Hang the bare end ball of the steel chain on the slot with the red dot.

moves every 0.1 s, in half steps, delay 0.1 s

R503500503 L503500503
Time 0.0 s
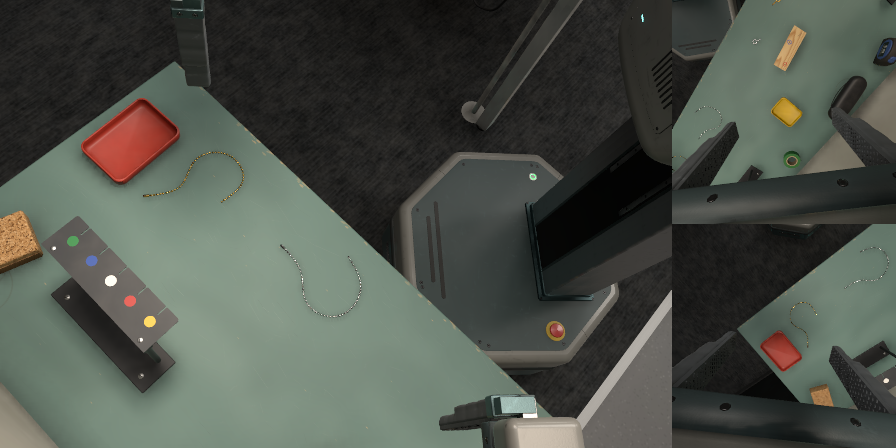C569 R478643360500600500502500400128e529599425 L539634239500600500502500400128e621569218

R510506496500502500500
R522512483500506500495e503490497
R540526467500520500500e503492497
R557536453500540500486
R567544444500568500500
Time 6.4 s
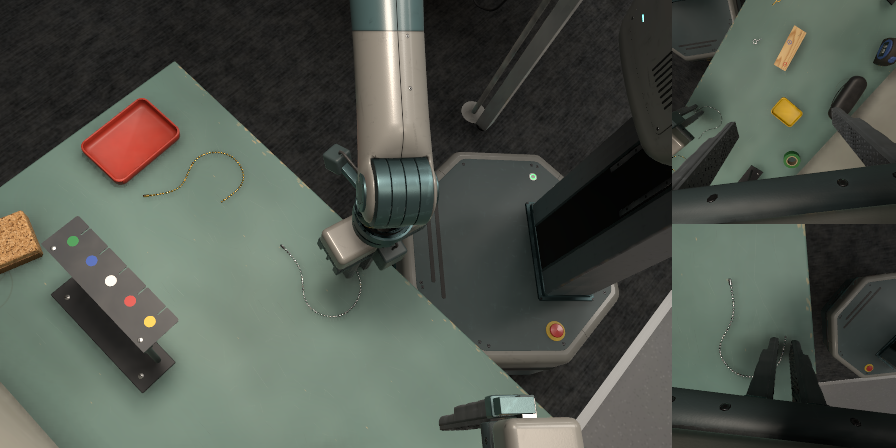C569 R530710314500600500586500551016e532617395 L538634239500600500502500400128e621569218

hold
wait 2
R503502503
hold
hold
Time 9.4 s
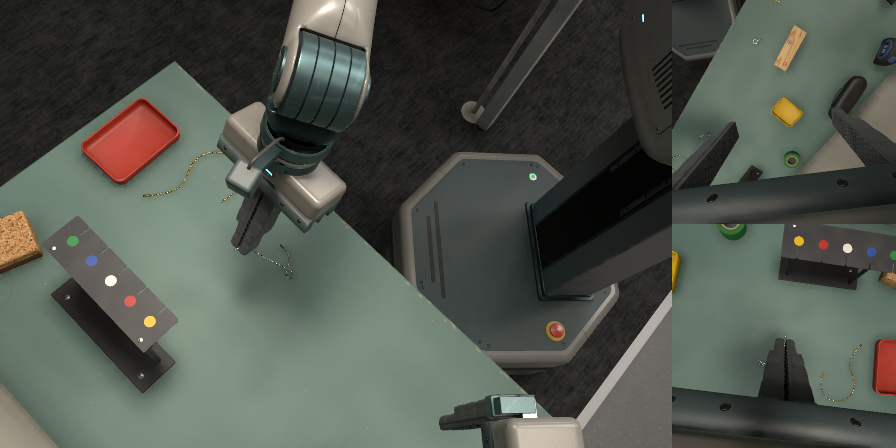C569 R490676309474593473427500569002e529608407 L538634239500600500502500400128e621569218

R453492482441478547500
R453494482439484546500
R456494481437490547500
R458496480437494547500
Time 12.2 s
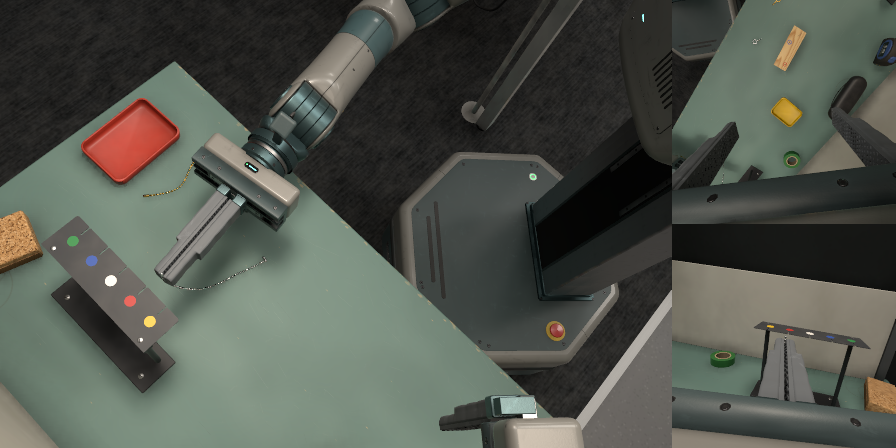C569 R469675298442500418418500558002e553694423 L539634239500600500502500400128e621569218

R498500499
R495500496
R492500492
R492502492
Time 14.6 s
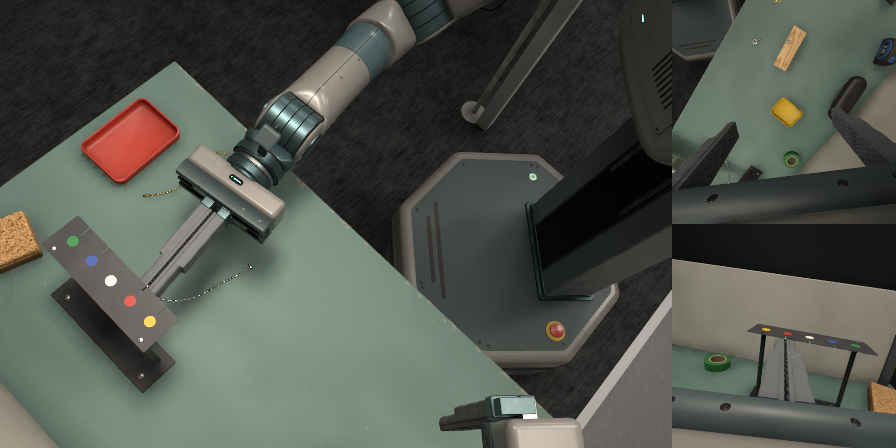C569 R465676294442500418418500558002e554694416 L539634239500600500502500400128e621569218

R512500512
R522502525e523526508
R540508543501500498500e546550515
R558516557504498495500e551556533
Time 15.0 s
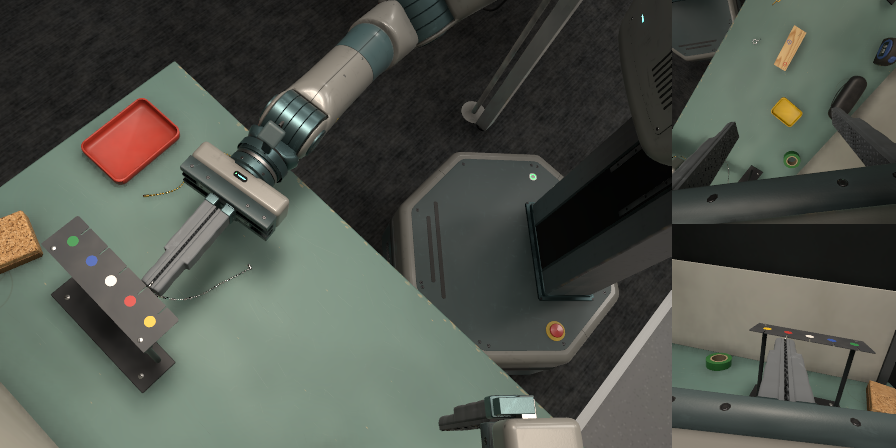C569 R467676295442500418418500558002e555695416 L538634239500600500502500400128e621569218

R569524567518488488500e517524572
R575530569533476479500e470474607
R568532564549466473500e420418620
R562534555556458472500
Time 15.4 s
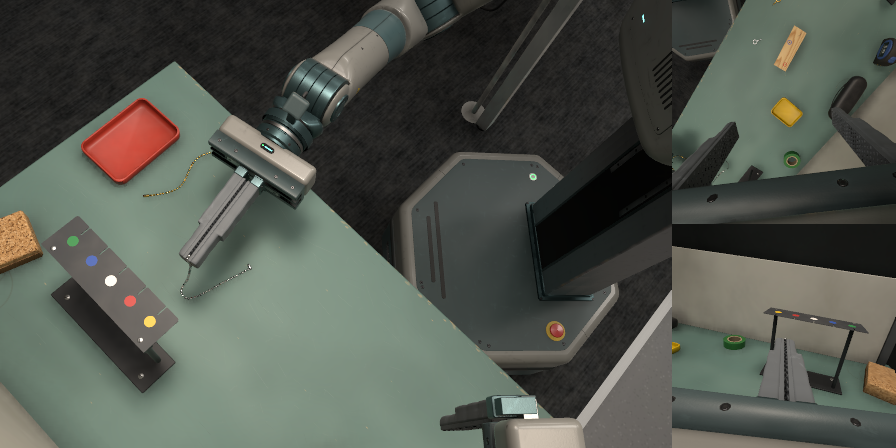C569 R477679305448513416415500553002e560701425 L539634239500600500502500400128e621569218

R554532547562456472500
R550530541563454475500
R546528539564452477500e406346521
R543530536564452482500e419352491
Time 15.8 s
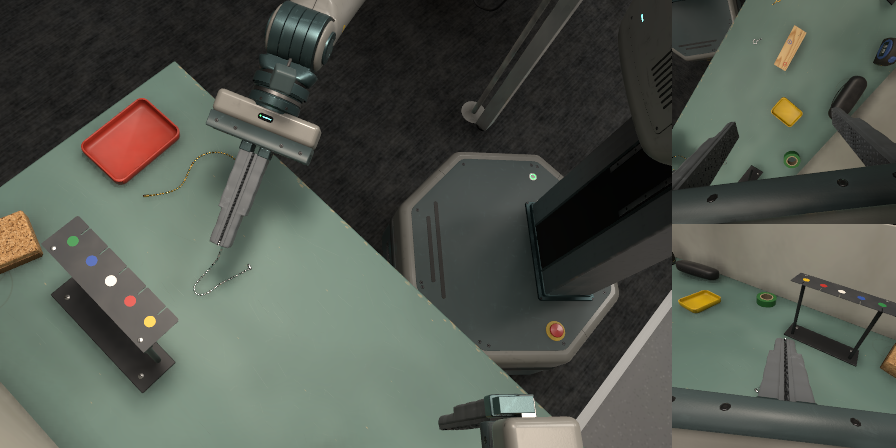C569 R485685312471546416405499532002e545683440 L538634239500600500502500400128e621569218

R540530533566454487500e431362464
R539530530567454490500
R537530525568456494500
R536532522568456499500
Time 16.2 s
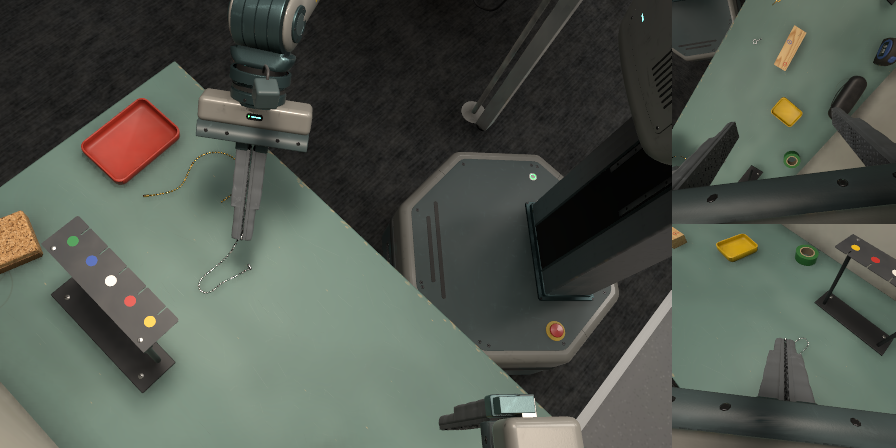C569 R491690317495574433400499507002e534662437 L538634239500600500502500400128e621569218

R535532515567456505500
R535534510566456509500
R533538503567460511500
R535542495567464516500
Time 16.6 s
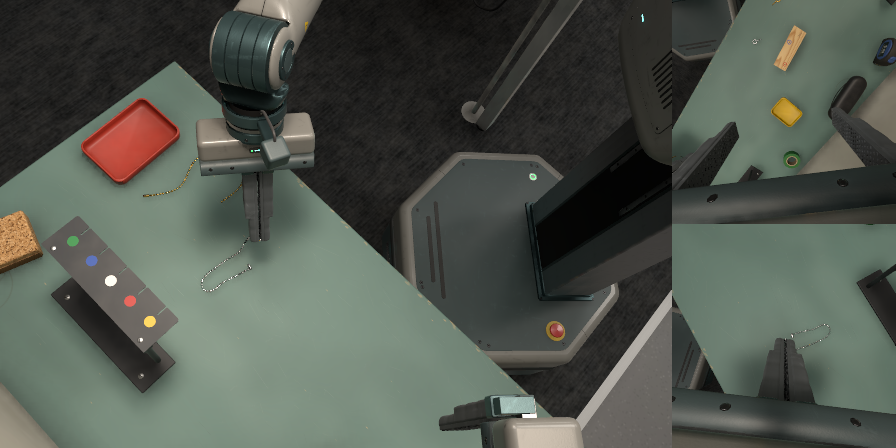C569 R497695319506593464402500482002e529647421 L538634239500600500502500400128e621569218

R538550483560474517500
R540554473548484516500
R536554466530492511500
R530546465
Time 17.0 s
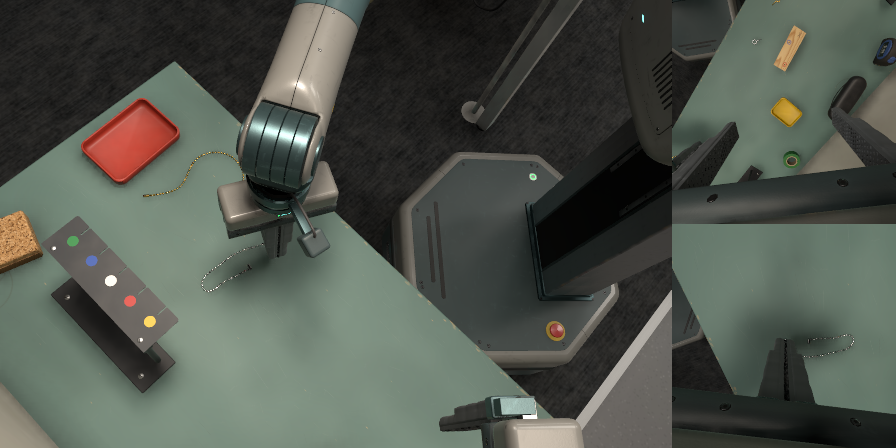C569 R502703316502600496405500468002e531639401 L539634239500600500502500400128e621569218

R522534470
R514524478
hold
R505506493
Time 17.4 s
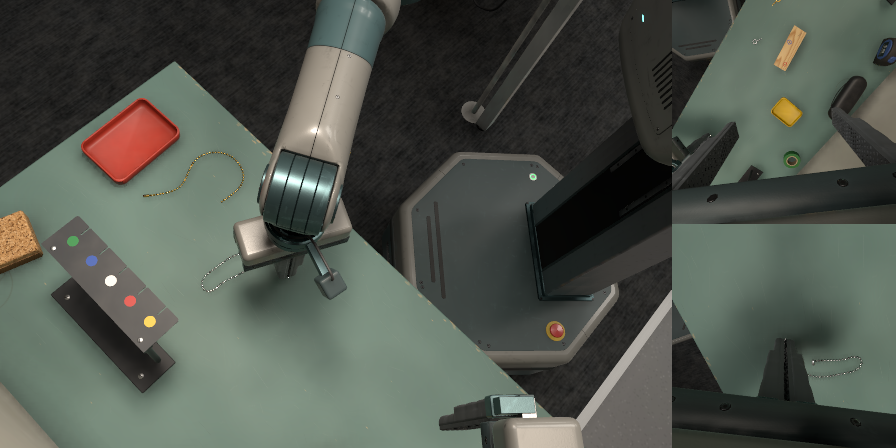C569 R505709311500600500406500467002e534640392 L538634239500600500502500400128e621569218

hold
hold
hold
hold
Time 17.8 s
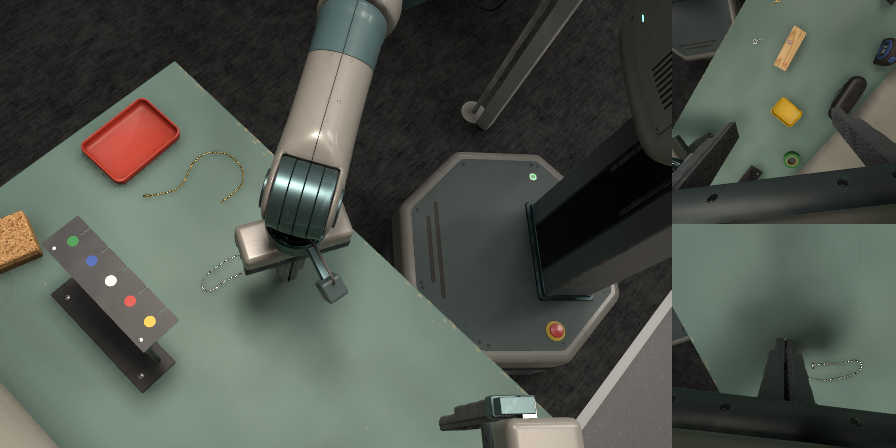C569 R506709310500600500406500467002e535640391 L539634239500600500502500400128e621569218

hold
R501502503
R501504503
R501506503
R502506501
R504506502
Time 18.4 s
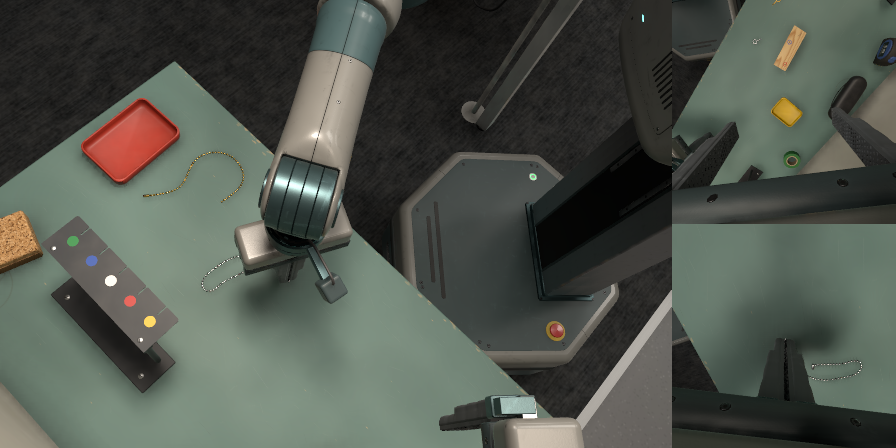C569 R506709310500600500406500467002e535641391 L539634239500600500502500400128e621569218

R501500503
hold
hold
hold
R504500502
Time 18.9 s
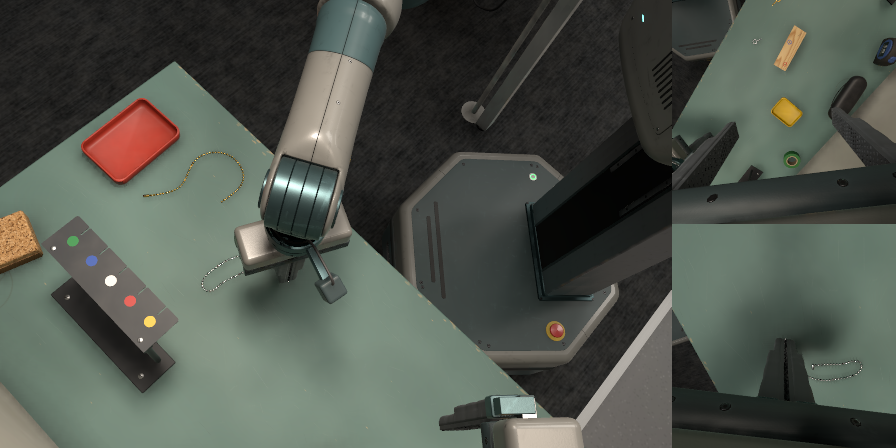C569 R506709310500600500406500467002e535641391 L538634239500600500502500400128e621569218

hold
hold
R502500501500500500514
hold
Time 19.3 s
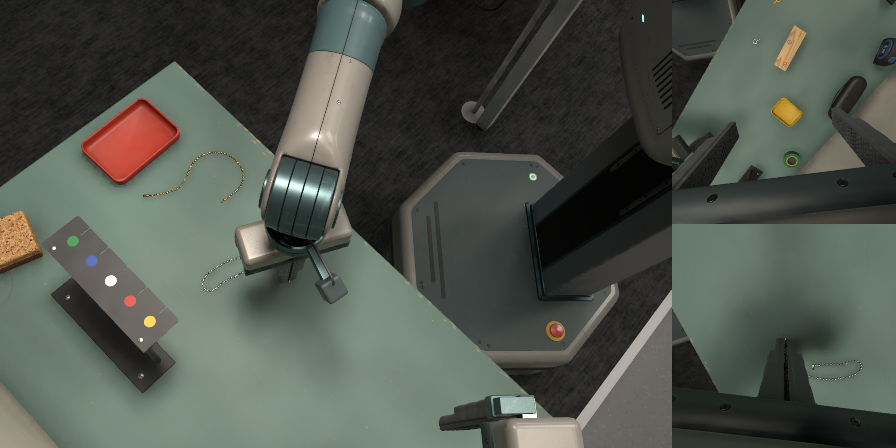C569 R506709310500600500406500467002e535641391 L539634239500600500502500400128e621569218

hold
hold
R503502503
hold
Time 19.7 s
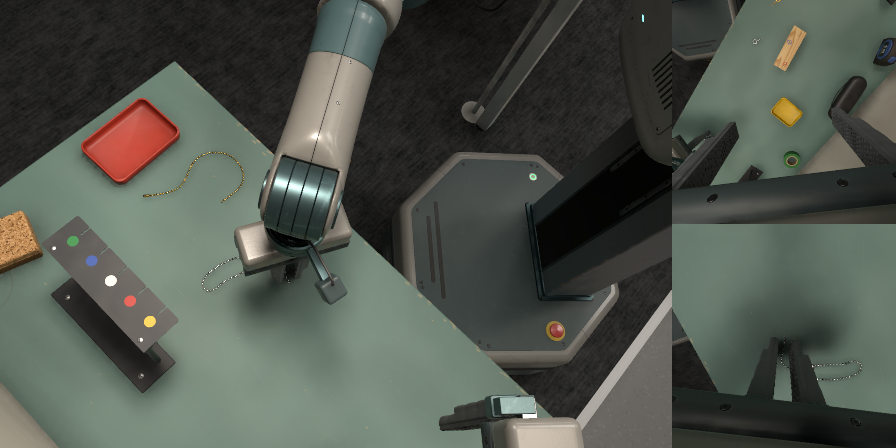C569 R506709310500600500406500467016e535641390 L539634239500600500502500400128e621569218

hold
hold
hold
hold
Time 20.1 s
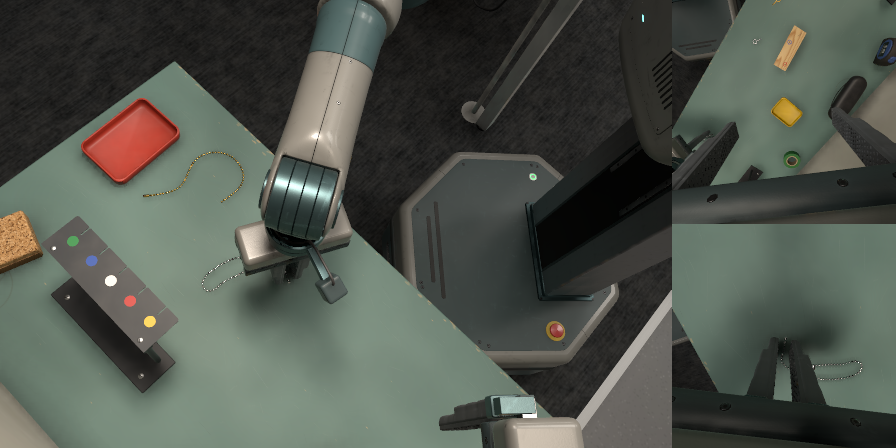C569 R506710310500600500406500467016e535641391 L538634239500600500502500400128e621569218

hold
hold
hold
hold
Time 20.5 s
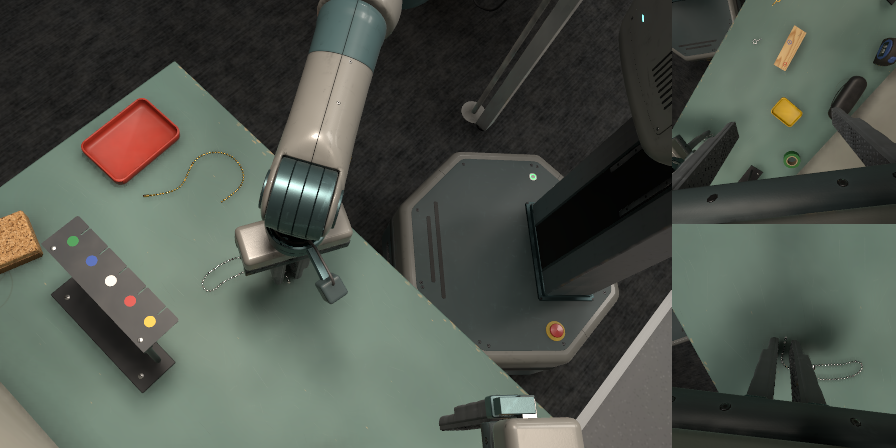C569 R506710310500600500406500467016e535641391 L539634239500600500502500400128e621569218

hold
hold
hold
hold
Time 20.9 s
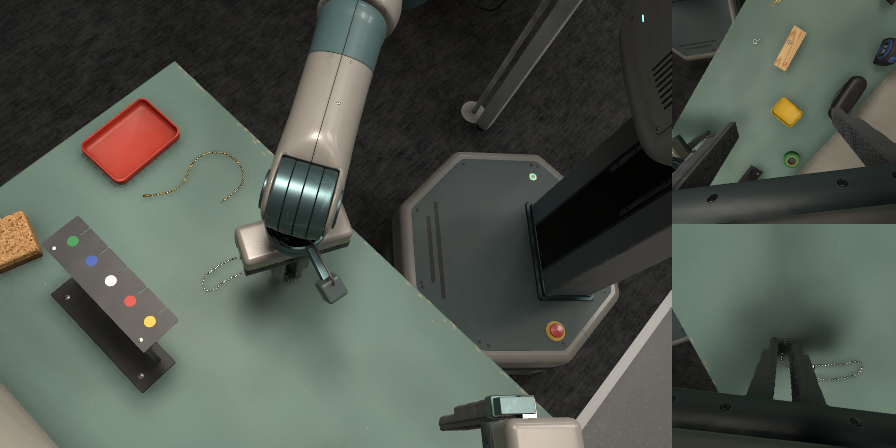C569 R506710310500600500406500467016e535641391 L539634239500600500502500400128e621569218

hold
hold
hold
hold
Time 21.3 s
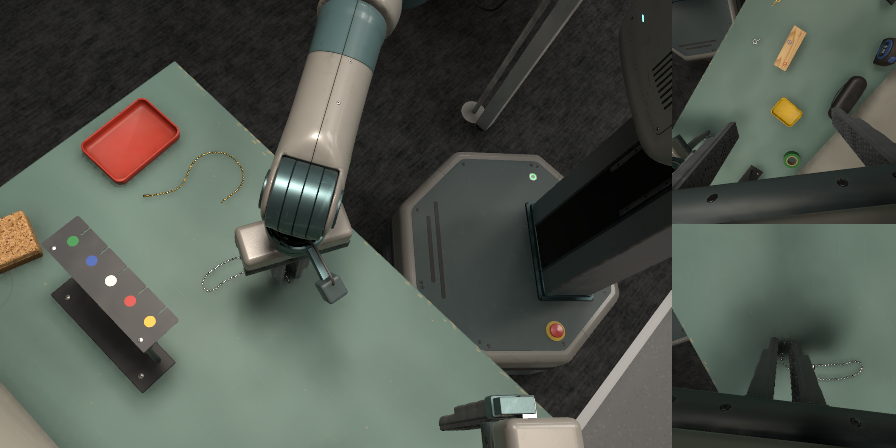C569 R506710310500600500406500467016e535641391 L539634239500600500502500400128e621569218

hold
hold
hold
hold
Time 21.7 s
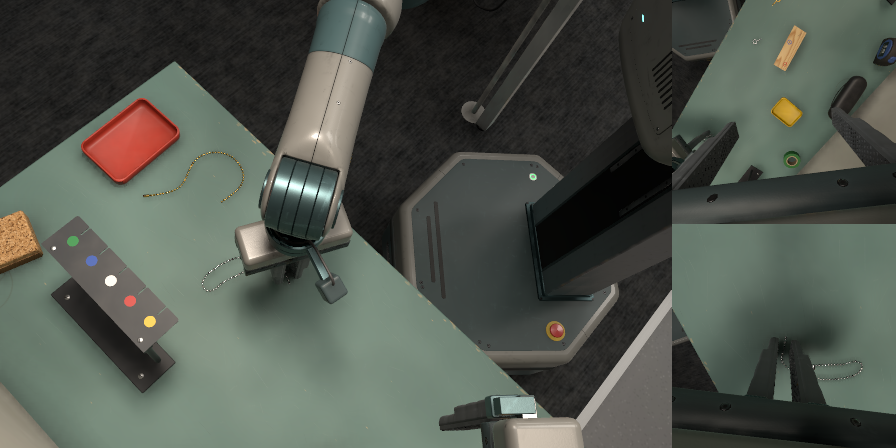C569 R506710310500600500406500467016e535641391 L539634239500600500502500400128e621569218

hold
hold
hold
hold
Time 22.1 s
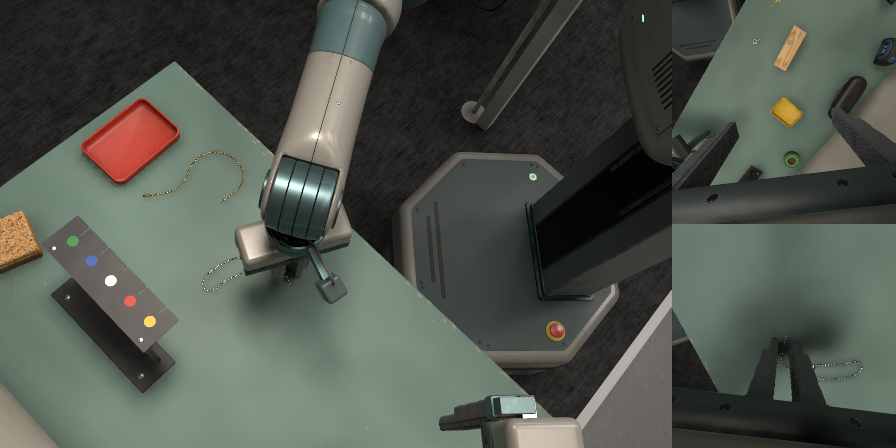C569 R506710310500600500406500467016e535641391 L539634239500600500502500400128e621569218

hold
hold
hold
hold
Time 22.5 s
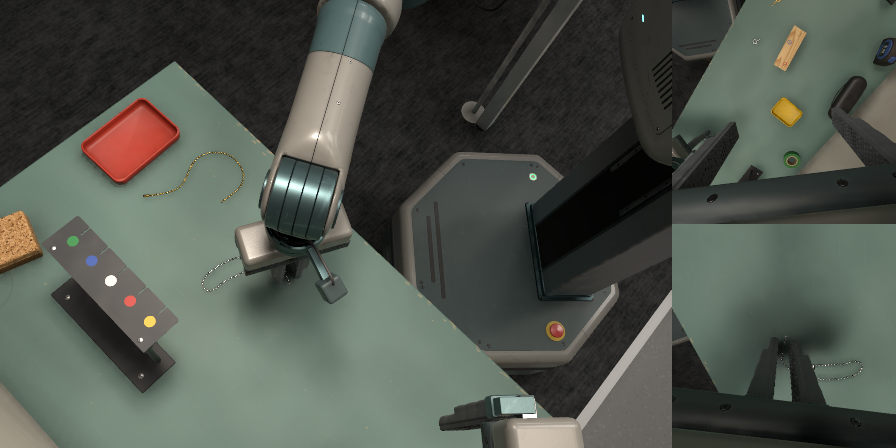C569 R506710310500600500406500467016e535641391 L539634239500600500502500400128e621569218

hold
hold
hold
hold
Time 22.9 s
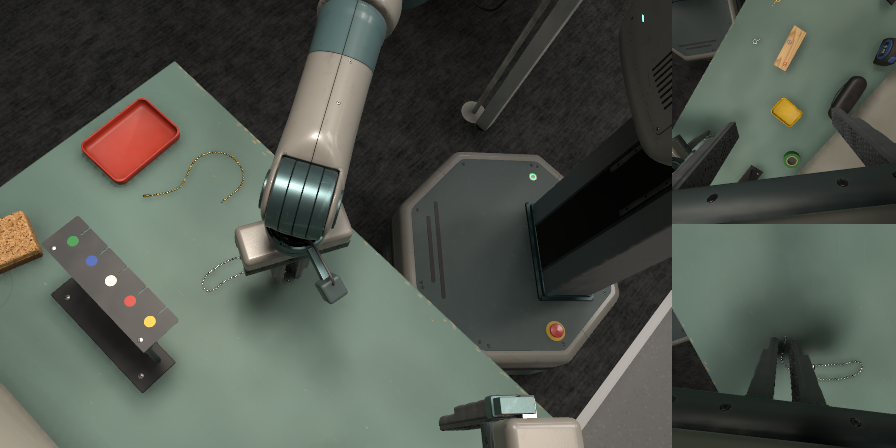C569 R506710310500600500406500467016e535641391 L539634239500600500502500400128e621569218

hold
hold
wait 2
R501500503500500500484
hold
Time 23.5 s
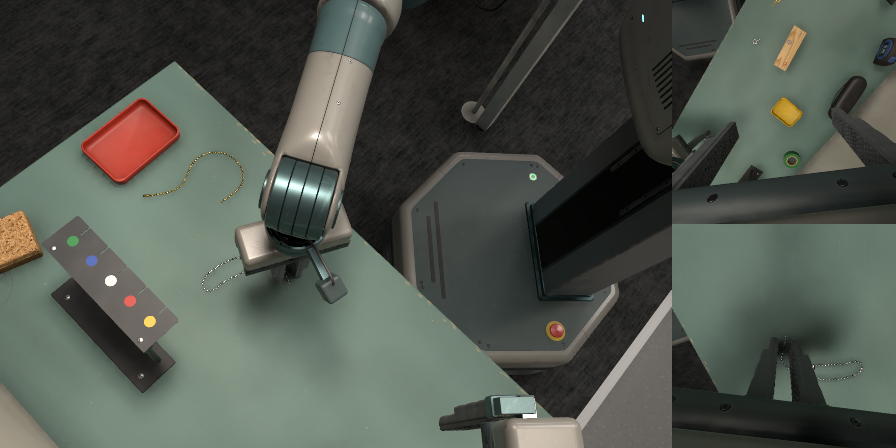C569 R506710310500600500406500467013e535641391 L539634239500600500502500400128e621569218

hold
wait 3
R501484503
R499464502498502499500
R491436501490510498500
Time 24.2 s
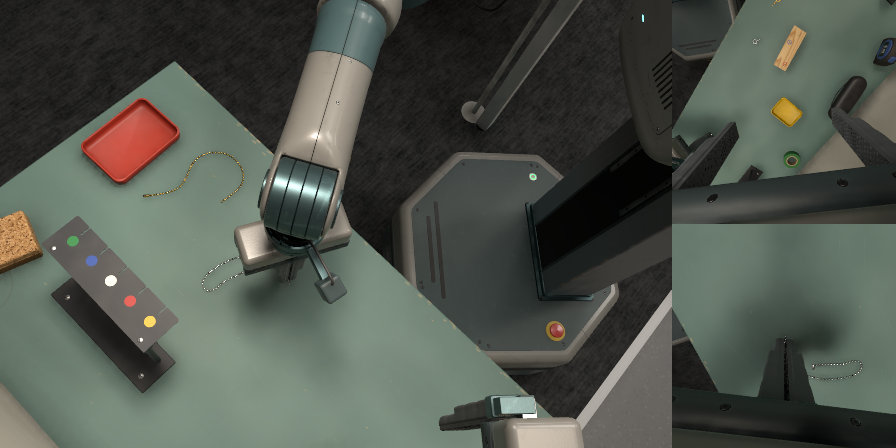C569 R506709311500600500406500467002e535641391 L538634239500600500502500400128e621569218

R483418499481518494500
R474414500465528491500
R470420500453536488500
R466432498441540490500
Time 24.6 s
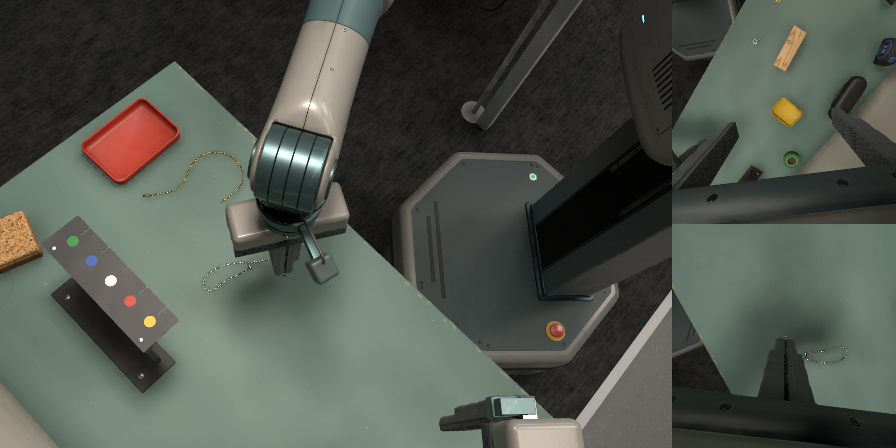C569 R503698310502600492403500474002e532636395 L539634239500600500502500400128e621569218

R462440497436540492500
R461448494434540496500
R457452493433540500500
R456458490433540504500
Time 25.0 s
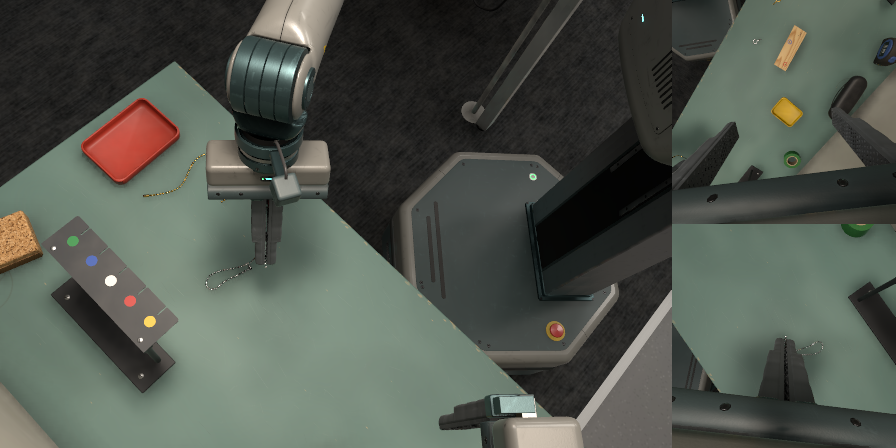C569 R497687309500590456400500499002e529644418 L538634239500600500502500400128e621569218

R455460489434542507500e522596592
R453464488434542511500
R451466488435542516500
R448472484435540520500
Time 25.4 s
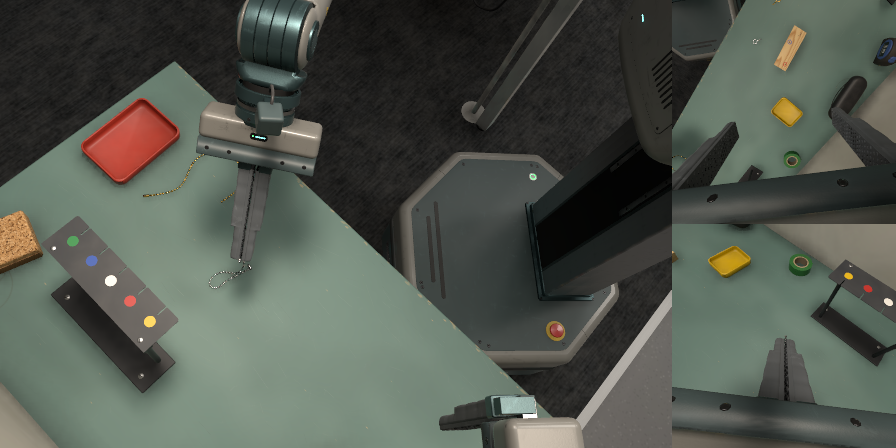C569 R489681307484569429402500522002e532659432 L539634239500600500502500400128e621569218

R449474482436540523500
R450478481436540527500
R450482481437540530500
R452486480444534530500
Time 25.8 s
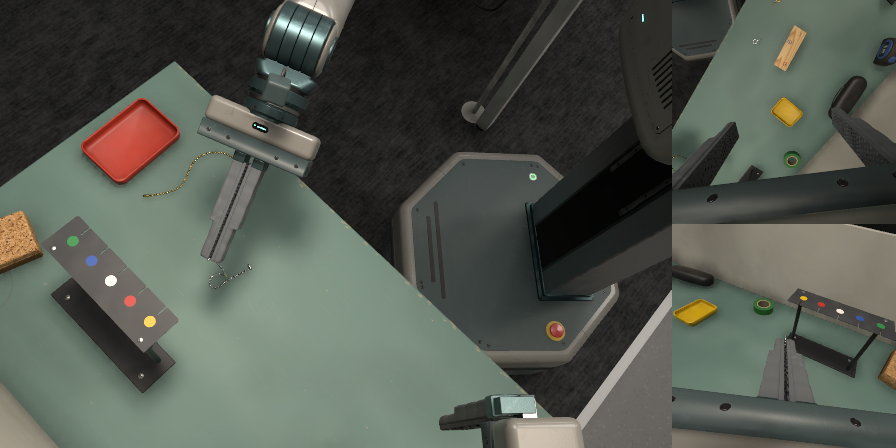C569 R481677305464543417408500540002e539674435 L539634239500600500502500400128e621569218

R455492479451530529500
R457496479460522527500e579594421
R462504477469516522500e567570420
R469506480480510516500e545544435
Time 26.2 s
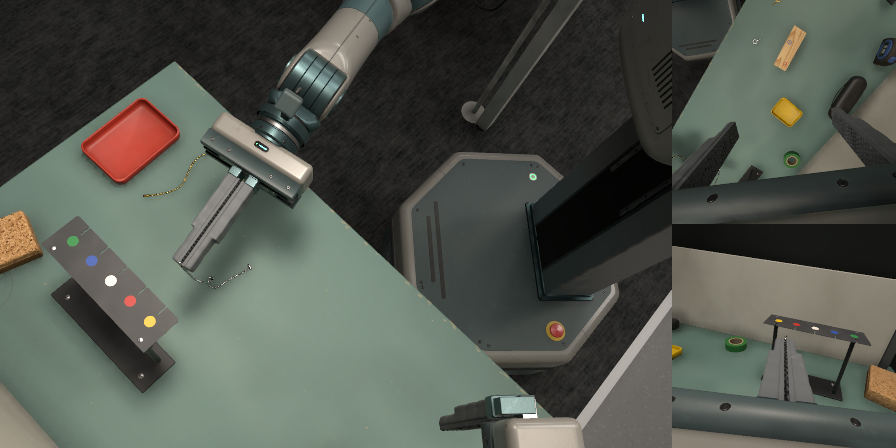C569 R474674301446512417416501555002e552693426 L539634239500600500502500400128e621569218

R478508484487506510500
R487506490
R493504495e508504477
Re507502483
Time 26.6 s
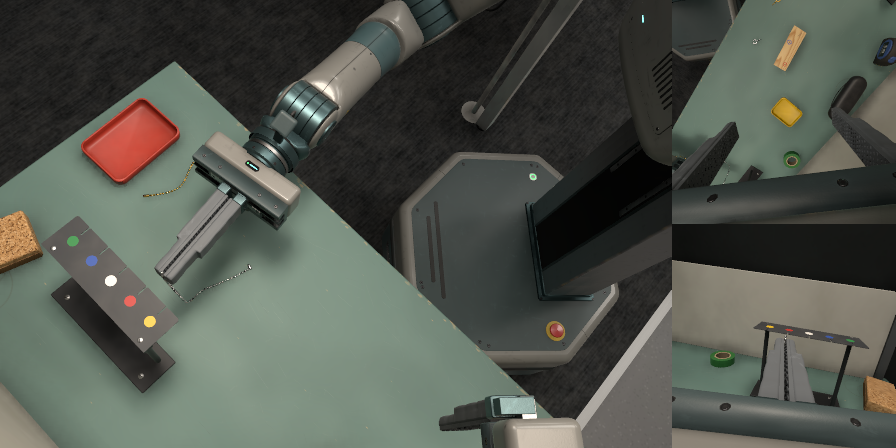C569 R469675298442500419419500558002e558699418 L539634239500600500502500400128e621569218

hold
hold
hold
hold
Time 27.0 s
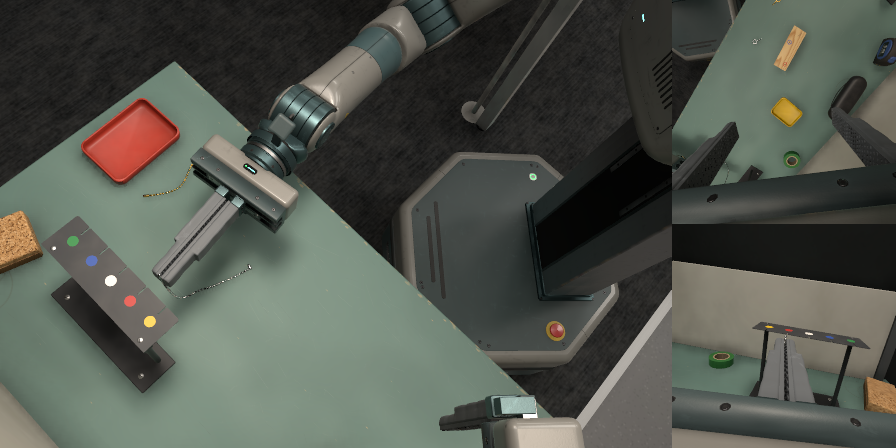C569 R469675298442500419419500558002e559699417 L539634239500600500502500400128e621569218

hold
hold
hold
hold
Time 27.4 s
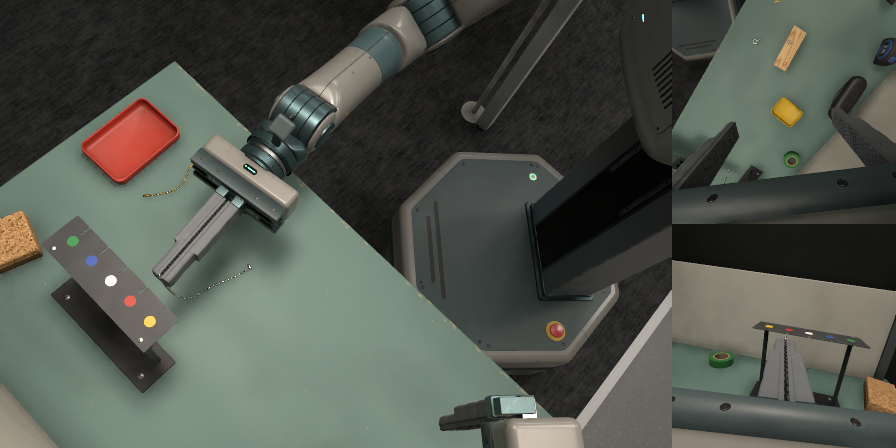C569 R469676298442500419419500558002e559699417 L539634239500600500502500400128e621569218

hold
hold
hold
hold
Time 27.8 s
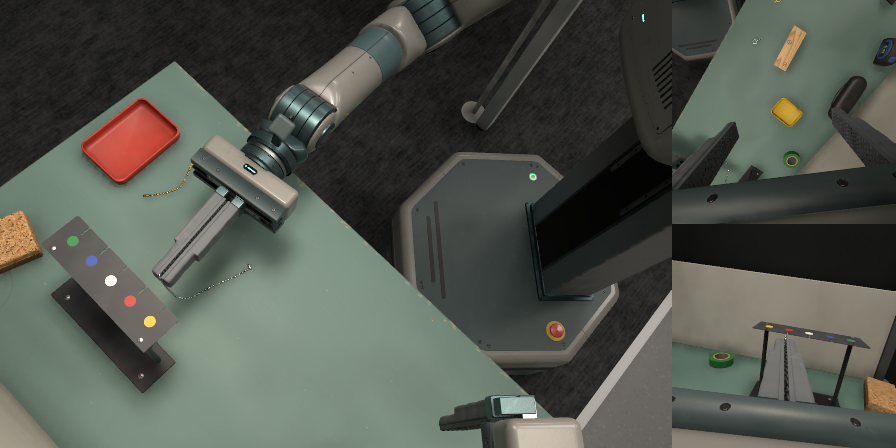C569 R469675298442500419419500558002e559699417 L539634239500600500502500400128e621569218

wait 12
R502500501
R497500497
R492498492
R491498490e496492479
R491498490
R495500491
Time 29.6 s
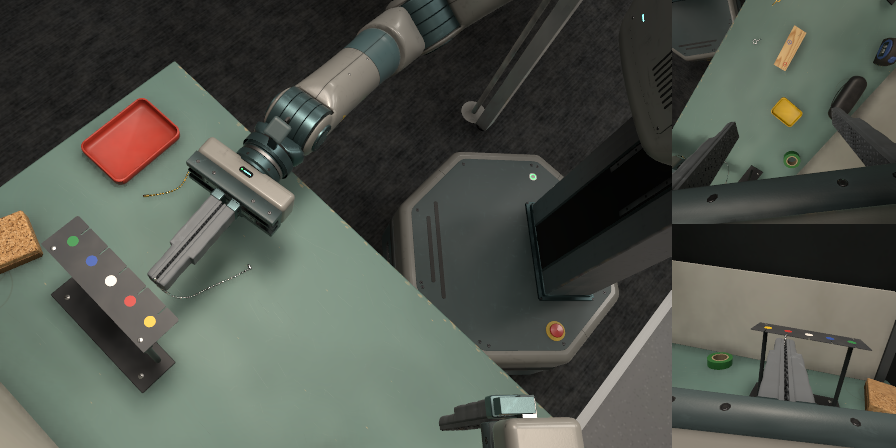C569 R467675296442500419419500558002e558698415 L538634239500600500502500400128e621569218

R495500496
hold
hold
hold
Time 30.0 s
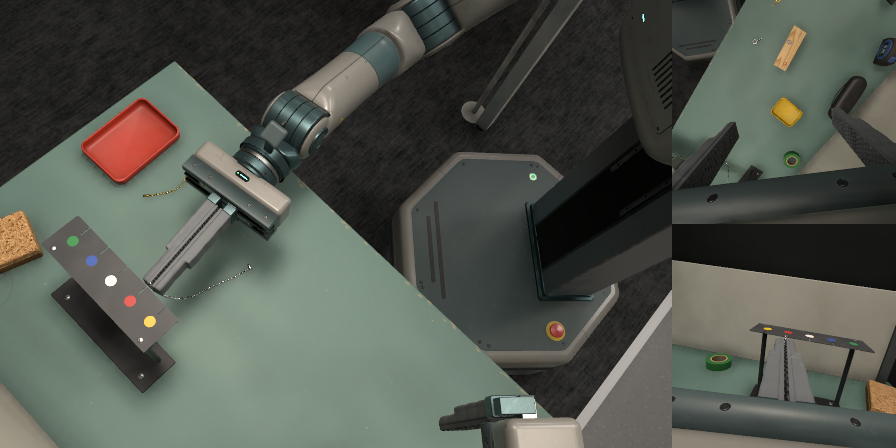C569 R466675295442500419419500558002e558698413 L539634239500600500502500400128e621569218

R502500501
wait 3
R500500500
R496500498
R495500496
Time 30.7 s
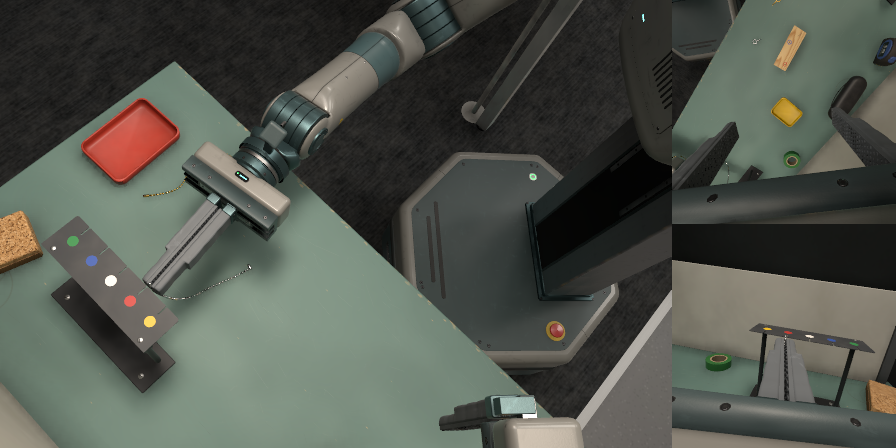C569 R466675295442500419419500558002e558698413 L539634239500600500502500400128e621569218

R495500496
R496500494
R496500494
R496500494
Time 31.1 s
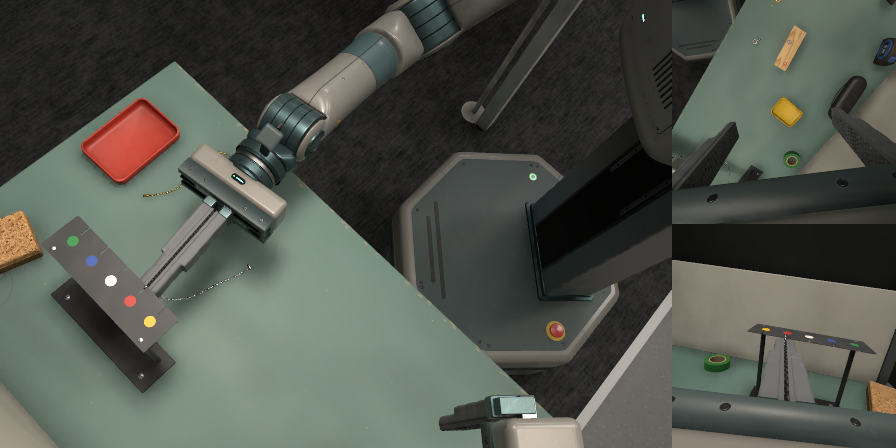C569 R465675294442500419419500558002e557697412 L538634239500600500502500400128e621569218

R495500496
R495500496
R497500497
hold
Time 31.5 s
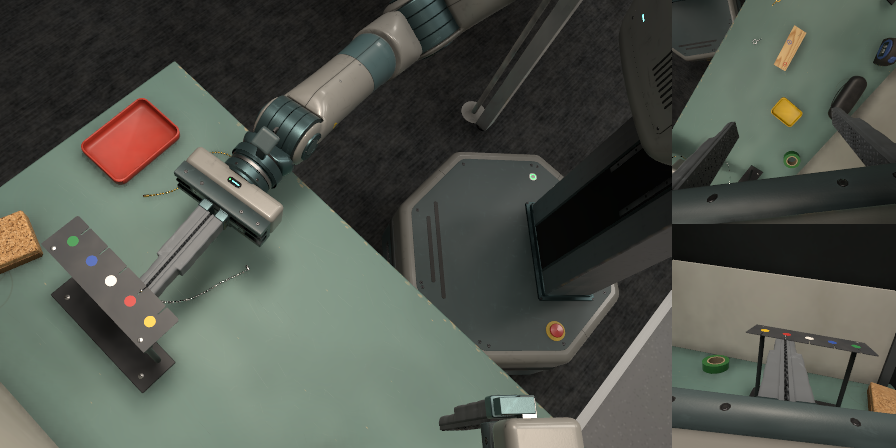C569 R464675293442500419419500558002e557696411 L539634239500600500502500400128e621569218

hold
hold
hold
hold
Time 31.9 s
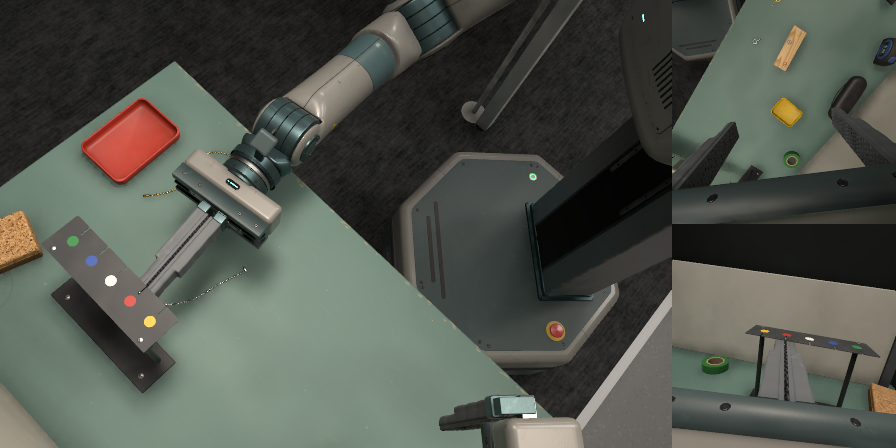C569 R464675292442500419419500558002e556695411 L539634239500600500502500400128e621569218

hold
hold
R502500501500500500514
hold
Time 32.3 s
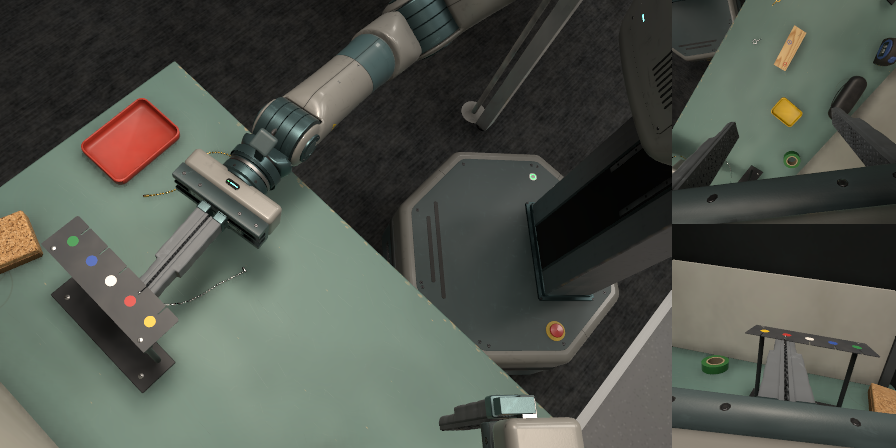C569 R464675292442500419419500558002e556695411 L539634239500600500502500400128e621569218

hold
hold
R508500508
R515502515
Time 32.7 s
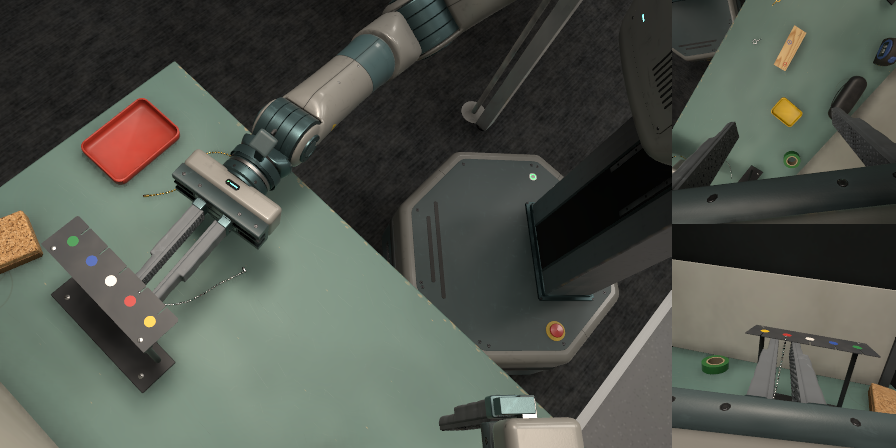C569 R464675292442500419419500558016e556695411 L539634239500600500502500400128e621569218

R528504531
R543502547
R557502561
R568500570
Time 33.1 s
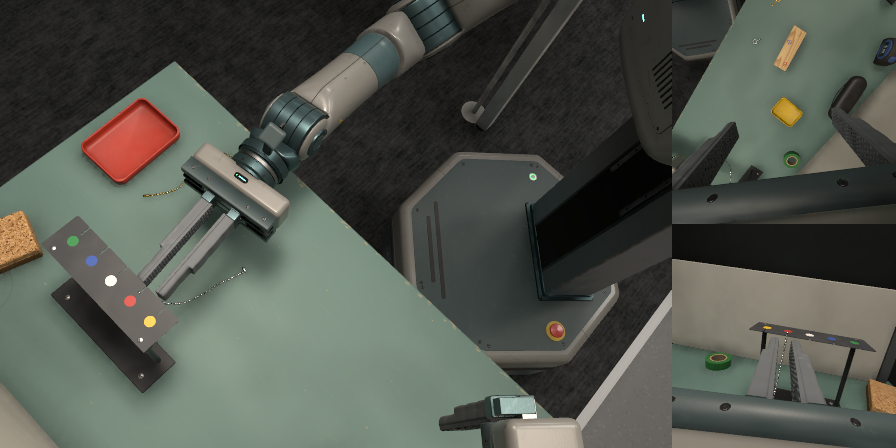C569 R467676296442500419419500558016e559699414 L538634239500600500502500400128e621569218

R567500568
R555500558
R538500538
R521500522
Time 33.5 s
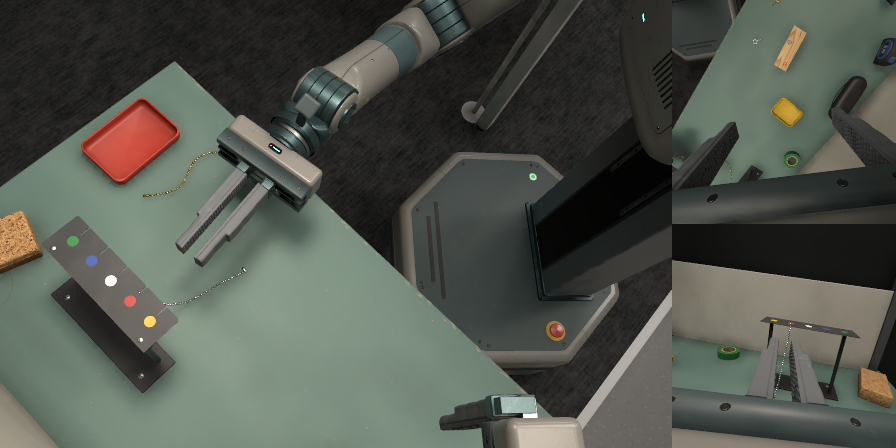C569 R478676307441500419419500559016e568708423 L539634239500600500502500400128e621569218

hold
hold
hold
hold
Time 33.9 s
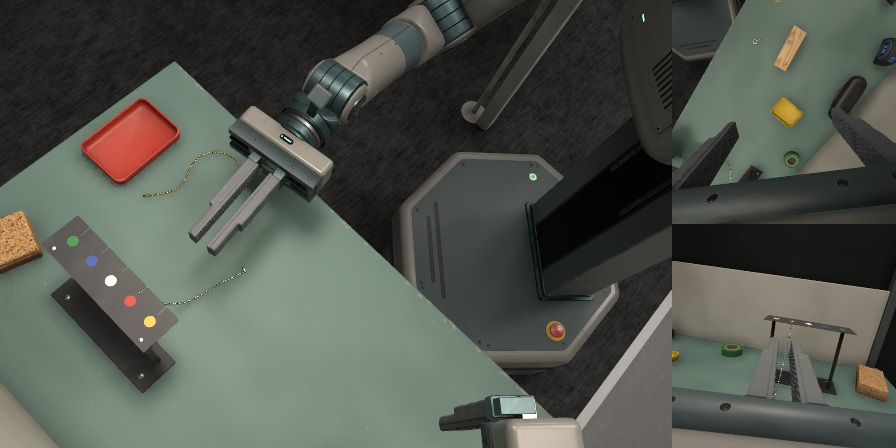C569 R479676309442500419419500558016e569709424 L538634239500600500502500400128e621569218

hold
hold
hold
hold
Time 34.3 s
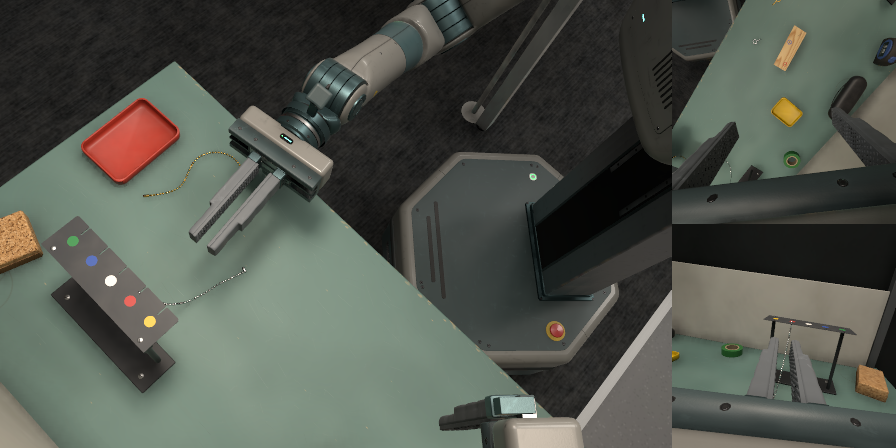C569 R479676309442500419419500558016e569708424 L538634239500600500502500400128e621569218

hold
hold
hold
hold
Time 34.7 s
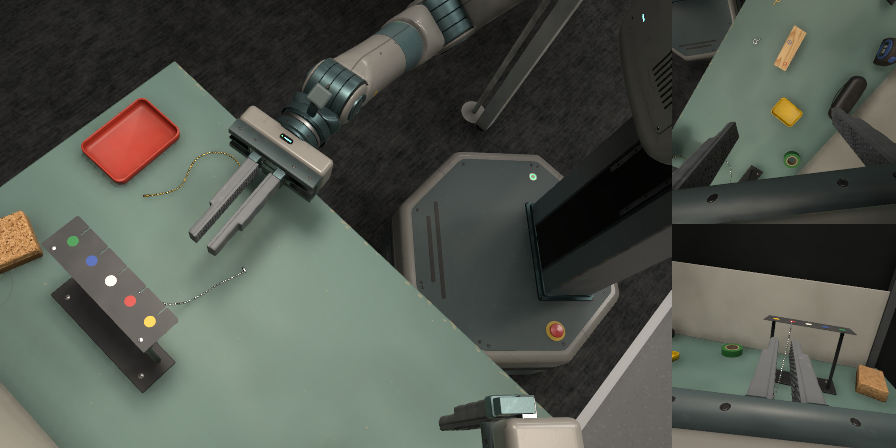C569 R479676309442500419419500558016e569708424 L538634239500600500502500400128e621569218

done
